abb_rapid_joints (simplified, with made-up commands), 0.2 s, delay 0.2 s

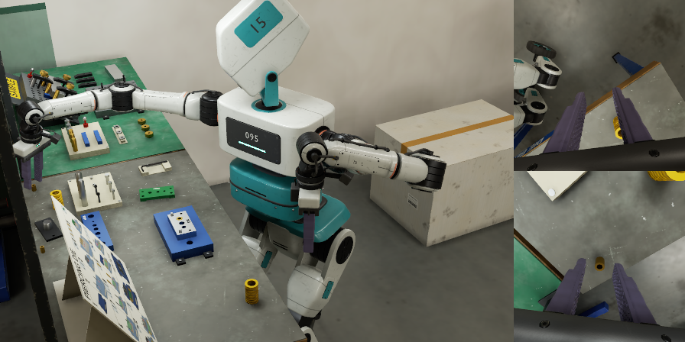R joints 96 67 -90 55 -101 90 -118, 492 -646 886, 5 -19 -98, 96 28 0, 40. L joints 139 72 -111 114 114 -108 -14, 350 350 1018, 0 0 -100, 84 55 1, 39. Torso joints 273. Base. Camera 1433 1108 1994, -66 -56 -51, -64 77 -2
T_ROB_R: MoveAbsJ [95.7,66.9,-90.0,55.5,-101.3,90.4,-118.1], v10, fine, tool0;
T_ROB_R: g_MoveTo 40.4;
T_ROB_L: MoveAbsJ [138.8,72.0,-110.7,114.3,113.9,-107.5,-13.6], v10, fine, tool0;
T_ROB_L: g_MoveTo 39.5;
Set_torso [272.9];
Set_base [0.0,0.0,0.0];

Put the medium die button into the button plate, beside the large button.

T_ROB_R: MoveAbsJ [94.6,66.9,-90.1,55.5,-101.1,89.2,-117.9], v30, fine, tool0;
T_ROB_R: g_MoveTo 0.4;
Set_base [-0.1,0.0,0.0];
